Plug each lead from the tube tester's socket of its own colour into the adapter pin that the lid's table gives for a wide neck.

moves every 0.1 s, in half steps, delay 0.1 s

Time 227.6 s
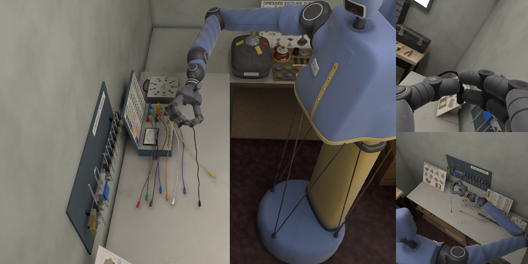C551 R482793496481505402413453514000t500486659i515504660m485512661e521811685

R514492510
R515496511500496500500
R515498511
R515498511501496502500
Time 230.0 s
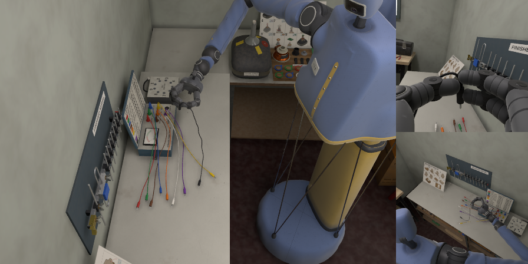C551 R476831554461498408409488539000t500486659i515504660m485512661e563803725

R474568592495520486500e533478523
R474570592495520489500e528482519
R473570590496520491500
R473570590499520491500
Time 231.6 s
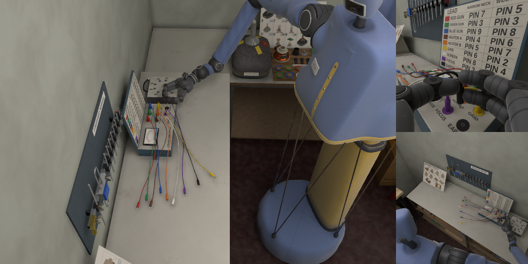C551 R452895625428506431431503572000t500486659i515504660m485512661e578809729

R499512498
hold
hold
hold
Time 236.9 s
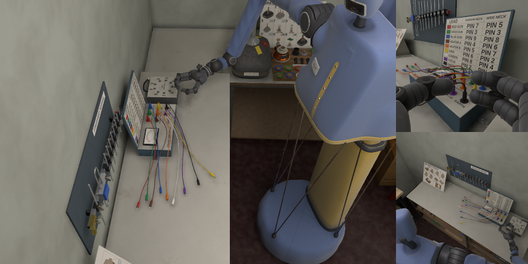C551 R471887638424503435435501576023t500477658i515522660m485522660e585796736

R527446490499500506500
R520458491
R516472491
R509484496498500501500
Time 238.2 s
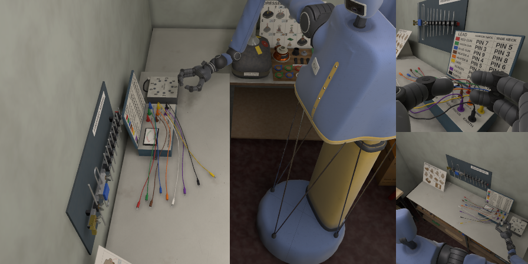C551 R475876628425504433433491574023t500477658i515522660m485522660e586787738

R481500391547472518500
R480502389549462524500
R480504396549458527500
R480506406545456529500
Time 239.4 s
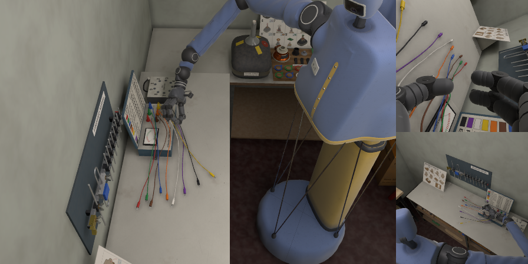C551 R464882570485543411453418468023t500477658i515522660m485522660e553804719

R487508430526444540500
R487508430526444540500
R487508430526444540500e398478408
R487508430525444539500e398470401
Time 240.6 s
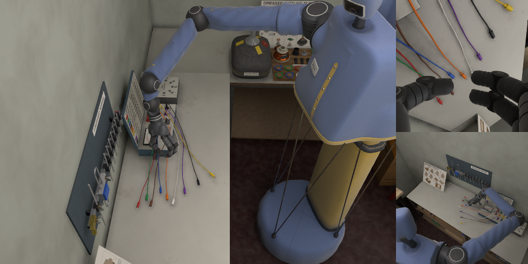C551 R456892528519588457582462458023t500477658i515522660m485522660e496789655

R491526418530444532500
R492530420531448530500
R496534425530454525500
R496534436525462521500
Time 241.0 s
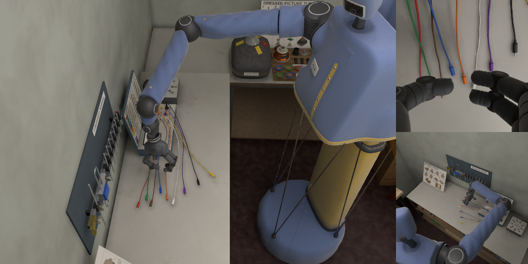C551 R453898512511598483599488490023t500477658i515522660m485522660e487780621

R499534450520470518500
R501532470513482511500
R502526482506494505500
R503514493
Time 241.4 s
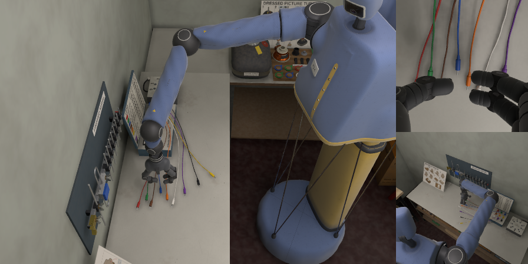C551 R452905502501600499599499512023t500477658i515522660m485522660e486778598

R504504495501500502500
hold
hold
hold
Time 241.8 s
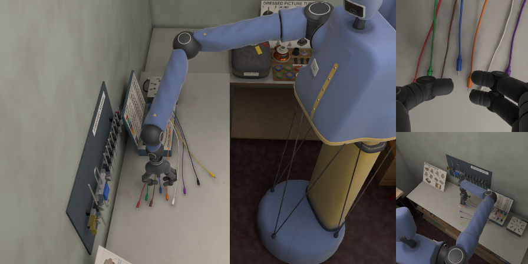C551 R452908501500600500599500513023t500477658i515522660m485522660e486779595

hold
R503498500
R503500500
hold
hold
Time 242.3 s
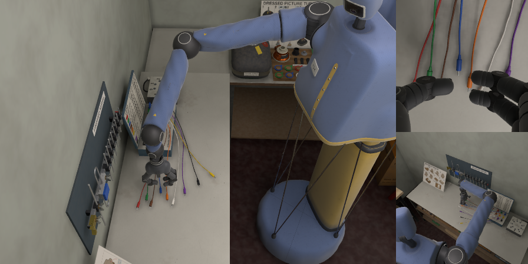C551 R452908501500600500599500513023t500477658i515522660m485522660e486780595

hold
R501504504
R500514510
R496526515
R494536519498502501500
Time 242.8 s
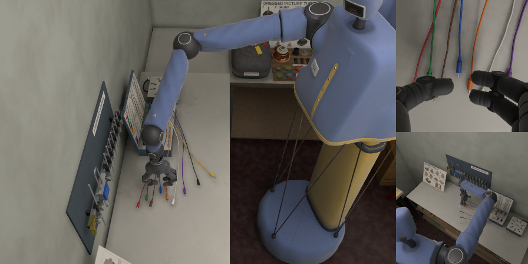C551 R451910502500600500599500513023t500477658i515522660m485522660e486781596

R494542519
R496544518
R500542510e505524494
R501536504500502500500
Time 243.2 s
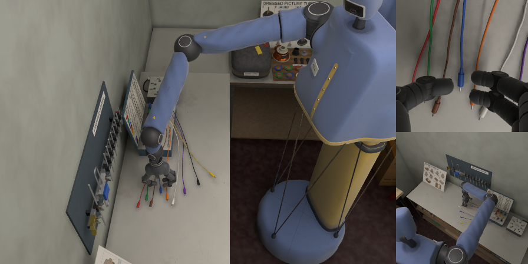C551 R450919506500600500599500512023t500477658i515522660m485522660e487786598

R502524499
R503516500
R503508500
hold
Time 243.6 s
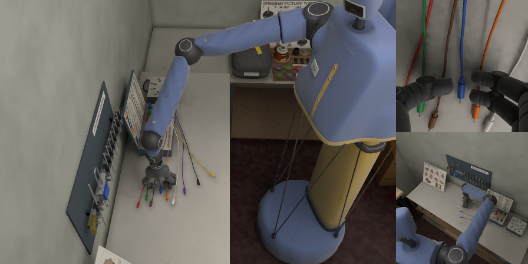C551 R449925507500600500599500511023t500477658i515522660m485522660e488789596

hold
R502496499
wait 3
R502500499
R503502500
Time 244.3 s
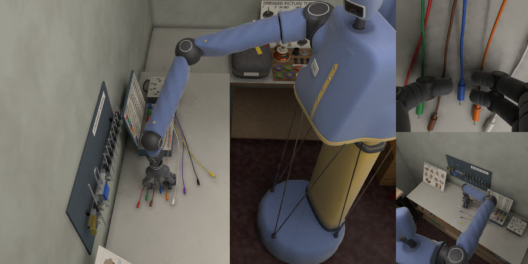C551 R449926507500600500599500511023t500477658i515522660m485522660e488790596

R504504499
R503504498
R502504499
R502504499
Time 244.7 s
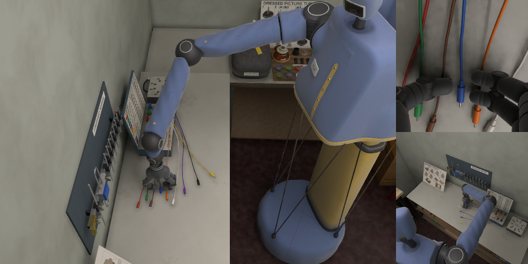C551 R449927507500600500599500511023t500477658i515522660m485522660e488790596

R502504499
R502504499
R502496499
hold
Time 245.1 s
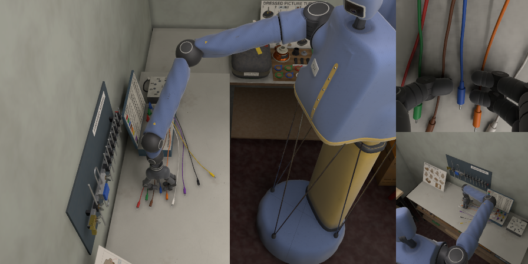C551 R449928507500600500599500511023t500477658i515522660m485522660e488791596

hold
hold
hold
hold
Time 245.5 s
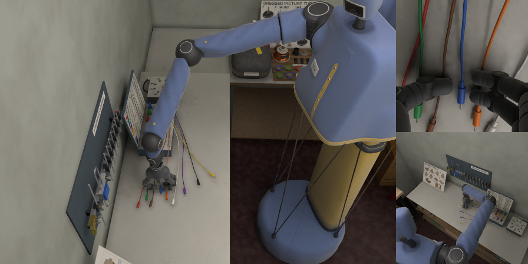C551 R449928507500600500599500511023t500477658i515522660m485522660e488791596

R503502500i500499500
R503504500t500504500i500496500m500496500
Ri500495500m500495500
Rt500504500i500495500
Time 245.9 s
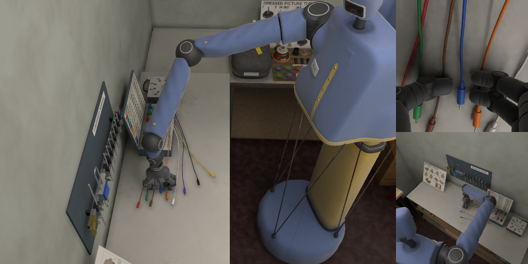C551 R449928507500600500599500511020t500478658i515520660m485521660e488791596

R502502499t500503500i500495500m500495500
Rt500503500i500495500m500495500
Rt500503500i500495500
Rt500503500i500495500m500495500
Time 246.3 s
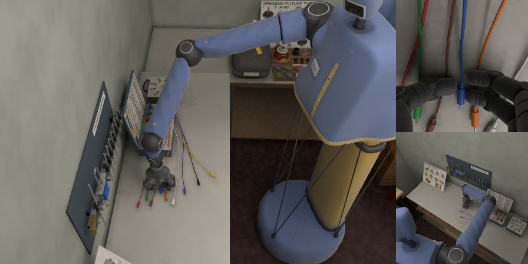C551 R449928507500600500599500511011t500482658i515515660m485515660e488791596

Rt500504500i500496500m500496500
Rt500504500i500496500m500496500
Rt500499500i500496500m500501500
Ri500496501
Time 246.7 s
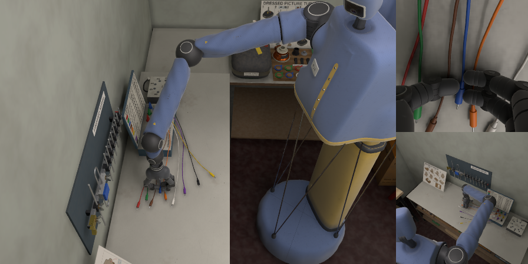C551 R449928507500600500599500511004t500485659i515511659m485512660e488791596

Ri500496500m500501500
Ri500496501
Ri500495501
Ri500499501
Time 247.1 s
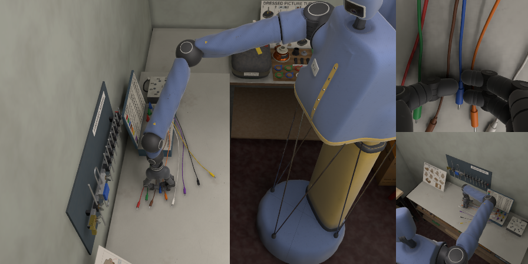C551 R449928507500600500599500511004t500483658i515508660m485513659e488791596

Rt500506498i500497498m500496499
Rt500507497i500497497
Rt500504499i500498499m500498500
hold
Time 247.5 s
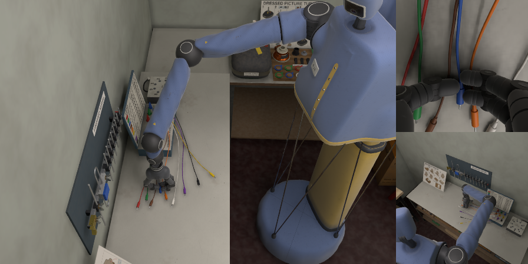C551 R449928507500600500599500511001t500485658i515506659m485512659e488791596

R503496500t500503499i500498499m500497499
R503490500i500498499m500498499
R502482499
R503474498m500497499
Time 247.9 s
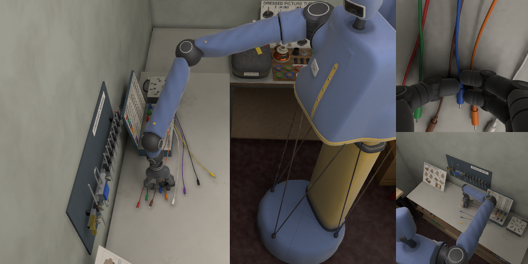C551 R449927507500600500599500511001t500485658i515506659m485512660e488791596

R503470498t500504499i500497499
R504472499t500504498m500496498
R503482500t500505498i500496498m500495498
R502492499t500505497
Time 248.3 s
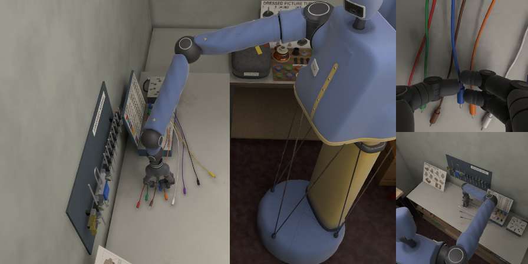C551 R449922507500600500599500511001t500486658i515506660m485513660e488788598

Rt500506497i500496498m500494498
Ri500495498
Rt500507496m500493497
R504494499t500508496i500495497
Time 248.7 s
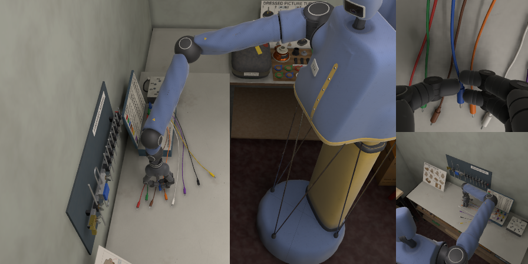C551 R449922507500600500599500511000t500486659i515505660m485512660e487787598

R503478500i500494497m500492497
R502458506t500509495m500492496
R501432519496504498500t500509495m500491496
R502414533494512495500t500510494i500493496
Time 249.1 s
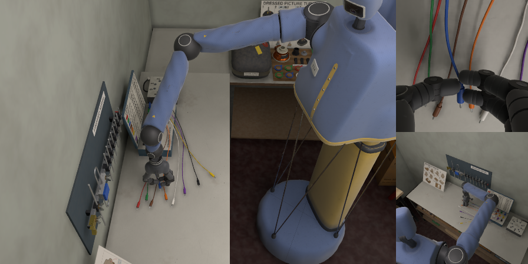C551 R449916508500600499599500511000t500486659i515504660m485512661e487785600

R503402552486524488500m500490495
R503400559480534482500t500511494e503472618
R500410566475544476500t500512493i500492495
R501420563472550471500m500489494
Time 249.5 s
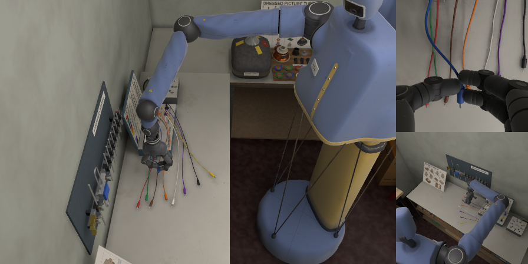C551 R450896518507599487599491492000t500487659i515504660m485512661e486777620

R500438566472554468500i500491495
R497450566473556465500t500513492m500488494
R496462564475556464500i500491494
R496470564475556464500t500514491i500490493m500487493
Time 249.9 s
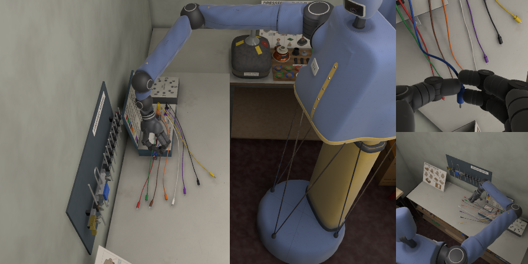C551 R449883531519591463584466459000t500487659i515504660m485512661e493780648

R497478561476558463500
R497484561477558460500
R497490558477556460500t500515491i500489493m500486493e559548590
R497494558478556459500
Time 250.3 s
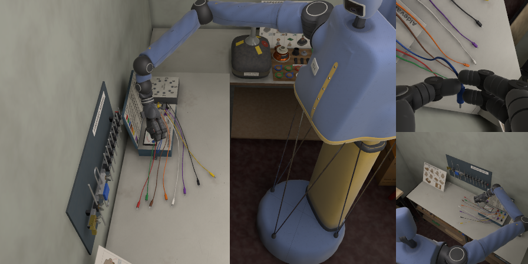C551 R448879544521577440549439438000t500487659i515504660m485512661e504790671

R496496557478556459500t500516489m500485492
R498498556478556459500i500488492
R499498554480556458500
R498498553479556456500t500517488i500487491m500484491
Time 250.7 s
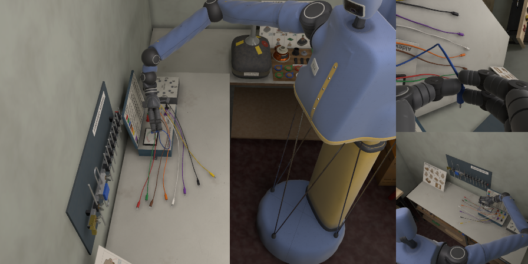C551 R447878555514562423502422438000t500487659i515504660m485512661e518800689

R498500553477556457500
R500500552477554460500
R501498550477554460500t500519488i500486491m500483491e583532561
R500498549477552460500e579522557
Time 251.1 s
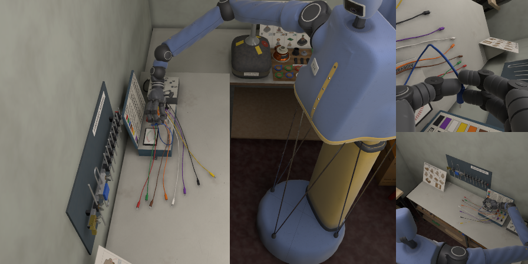C551 R446877566497547412455421458000t500487659i515504660m485511661e536808703

R500500549475552461500t500519486i500485490m500482490e577514553
R499500547475552461500t500520485e576512549
R500500549473552462500e574514543
R500498549472552464500t500521485i500484489m500481489e572514540
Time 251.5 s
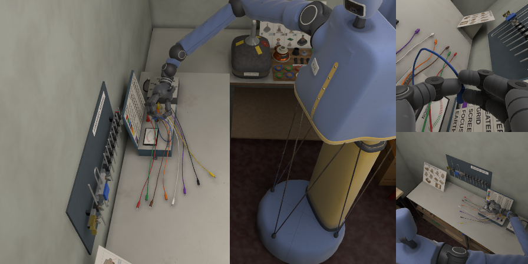C551 R445877577476536410424435494000t500487659i515504660m485511661e552811715

R503498552468550466500e570512536
R502500555467550467500e566510531
R500500559465550468500
R500502562462552471500
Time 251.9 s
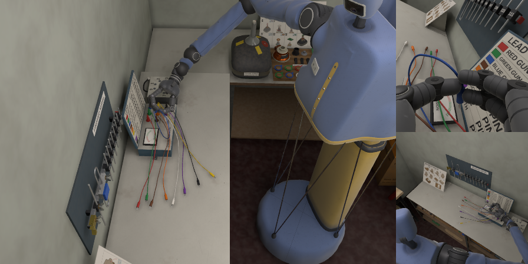C551 R444877589452526417416460536000t500488659i515503660m485511661e566812723

R499504572457550474500
R500504579455548478500
R499506592458540483500
R498508604466530490500e540500515
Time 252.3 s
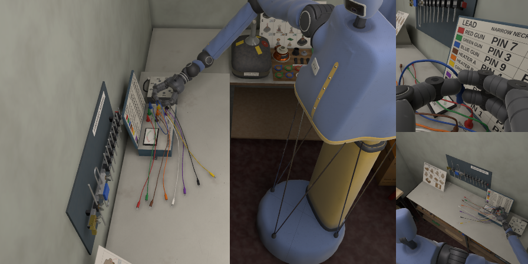C551 R443877605429515431430492571000t500488659i515503660m485511661e579814727

R496508616478518496500
R494510622490508500500
R493514625
R493518625
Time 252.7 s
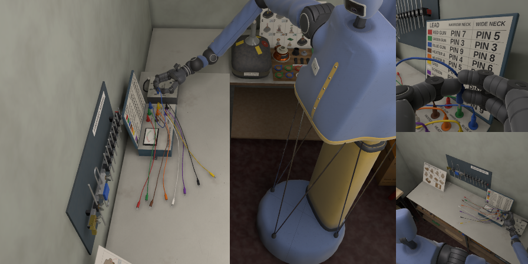C551 R441879631422509438438505578000t500488659i515503660m485511661e586810732

R494532612
R491546595500502500500e504514495
R492560565
R491562536
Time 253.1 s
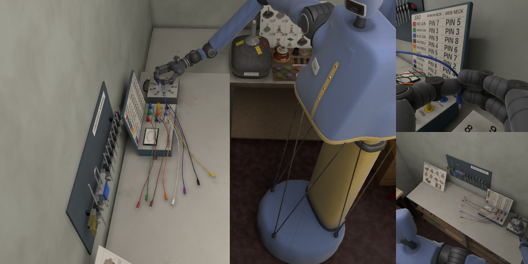C551 R439888653422509438438505578000t500488659i515503660m485511661e588806734

R494554516
R497538507
R501520502
hold
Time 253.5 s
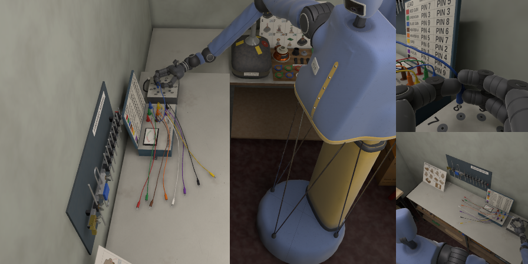C551 R438899657422508438438505578000t500488659i515503660m485511661e588815730

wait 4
R502496499
hold
hold
hold
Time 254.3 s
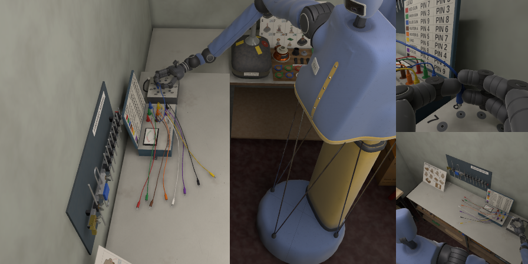C551 R438899657422509438438505579000t500488659i515503660m485511661e588816730

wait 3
R502500499503500505500
R504506499508500511500
R506508498508498514500
R506508498508498514500
R503508498508500511500
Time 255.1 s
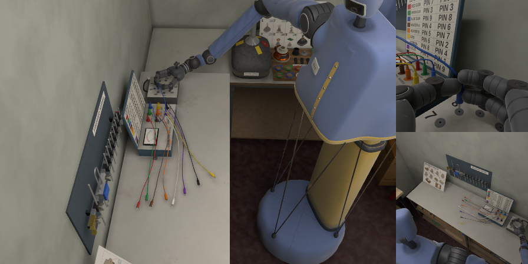C551 R438901657422506438438498578000t500488659i515503660m485511661e588819728

R500506497505500507500
R497502495
R495504493
R497504495
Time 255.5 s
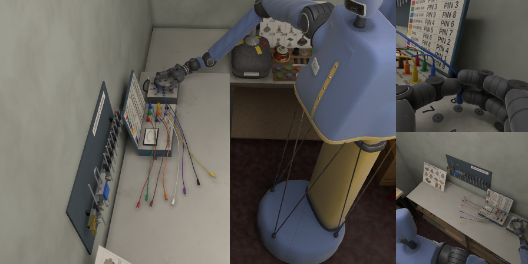C551 R438903657422504438438492578000t500488659i515503660m485511661e588822727

R502506499
R506510501
R504514499
R503518500
